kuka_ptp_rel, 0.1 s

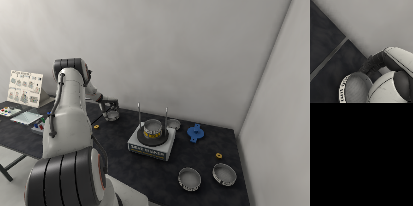R joints -48 63 65 -64 47 60, 654 493 35, 2 -21 -98, 99 15 -1, 94, tips 22 10 177, 34 125 178, 9 125 178, -14 57 87, -30 56 78. Torso joints 583. Base. Camera -13 -227 671, 77 39 -50, 45 -89 0

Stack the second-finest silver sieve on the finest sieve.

PTP_REL {A1 0.60, A2 -2.23, A3 2.54, A4 -0.12, A5 -0.67, A6 0.11}
GRIP(79.4)
SET_ring({ring_x 0.1, ring_y 0.5, ring_z -1.4})
SET_little({little_x -0.7, little_y 0.9, little_z -1.8})
